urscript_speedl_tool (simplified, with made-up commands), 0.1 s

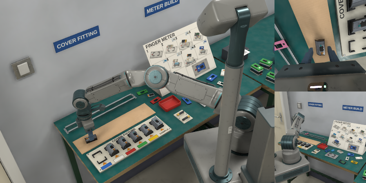R -323 1135 1097, 0 100 0, 42 0 -91, 47. Base. Camera 1174, -5 63 78, 100 8 0

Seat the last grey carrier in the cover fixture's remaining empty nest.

speedl(in_tool([-0.002, -0.001, 0.055, 0.00, 0.00, 0.00]), a=5)
rq_move(147)
set_base([0.000, 0.000, 0.00])
